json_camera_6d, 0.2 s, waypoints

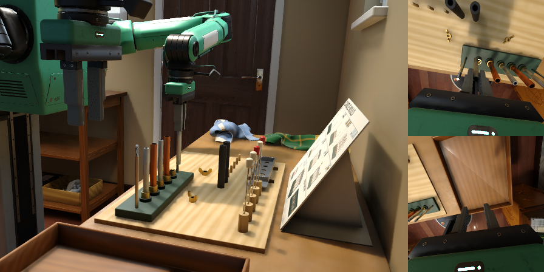R -162 -30 516, -4 97 23, -33 20 -92, 34. L -66 -27 1027, -4 97 23, -27 21 -94, 12. Base. Camera 387, 4 -97 -22
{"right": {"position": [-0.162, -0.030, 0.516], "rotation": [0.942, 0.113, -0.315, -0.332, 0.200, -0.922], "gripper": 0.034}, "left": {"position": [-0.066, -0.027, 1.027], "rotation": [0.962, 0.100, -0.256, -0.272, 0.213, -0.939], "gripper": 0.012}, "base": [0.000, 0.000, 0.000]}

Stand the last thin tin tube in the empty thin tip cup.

{"right": {"position": [-0.162, -0.030, 0.516], "rotation": [0.942, 0.113, -0.315, -0.332, 0.200, -0.922], "gripper": 0.034}, "left": {"position": [-0.083, -0.020, 1.021], "rotation": [0.962, 0.101, -0.255, -0.271, 0.207, -0.940], "gripper": 0.000}, "base": [0.000, 0.000, -0.001]}
